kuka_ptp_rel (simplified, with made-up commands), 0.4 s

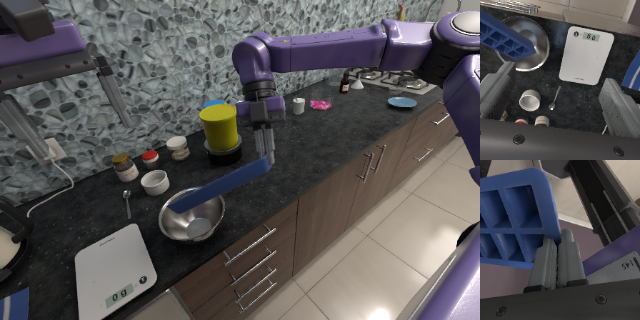R joints 123 41 67 92 106 118 54, 433 -137 253, -45 27 -85, -69 -71 14, 6. L joints 155 16 43 74 13 -120 75, 488 133 413, 0 0 -100, 0 100 0, 94. Torso joints 770. Camera 142 97 542, 69 -40 -61, -57 -82 -11

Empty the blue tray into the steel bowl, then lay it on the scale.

R: PTP_REL {A1 -0.02, A2 -0.04, A3 0.04, A4 0.05, A5 0.06, A6 -0.09, A7 0.12}
R: GRIP(5.3)
